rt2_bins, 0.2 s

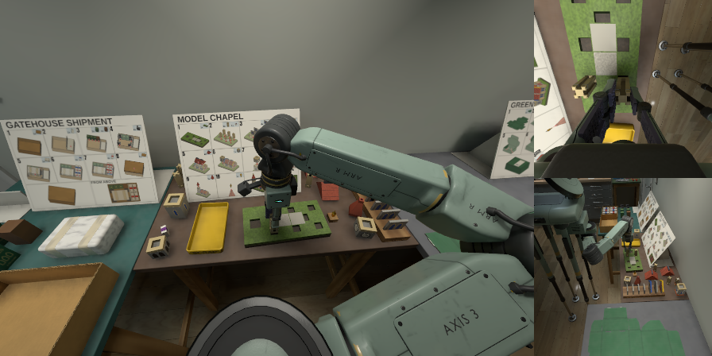R 521 -53 933, 0 0 -100, -100 -5 0, 21. Base. Head -5 43. Camera 239 -7 1345, 73 -7 -68, -9 -100 0

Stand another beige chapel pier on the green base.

0 128 128 125 128 127 127 254 128 128 128 128 128
